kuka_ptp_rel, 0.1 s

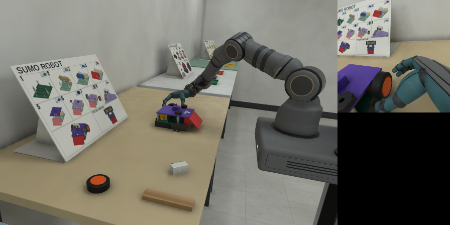R joints 22 62 -28 77 92 83 -67, 533 -155 50, 1 81 -59, 100 -1 0, 68, tips 12 -1 104, 18 79 105, 3 80 105. Torso joints 497. Base. Camera 263 868 378, 26 -91 -32, -96 -29 5

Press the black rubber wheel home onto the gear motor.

PTP_REL {A1 0.28, A2 0.18, A3 0.02, A4 -0.47, A5 -0.12, A6 0.13, A7 0.20}
GRIP(68.5)
